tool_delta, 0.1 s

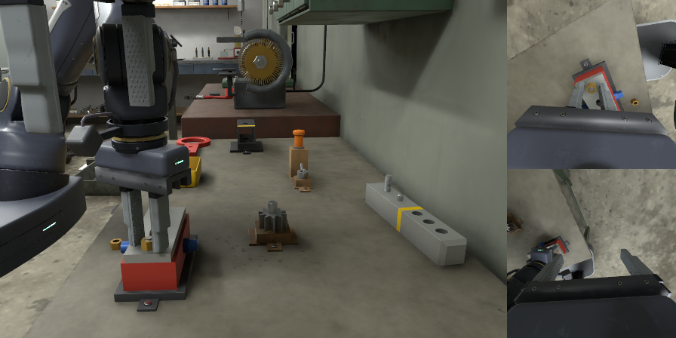R -114 40 316, 0 100 0, -26 0 -97, 110. L -136 234 488, 0 100 0, -88 0 47, 28. Camera 313, 0 28 96, 100 1 0

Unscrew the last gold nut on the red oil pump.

R500500500500500500500 L500500500500500561500
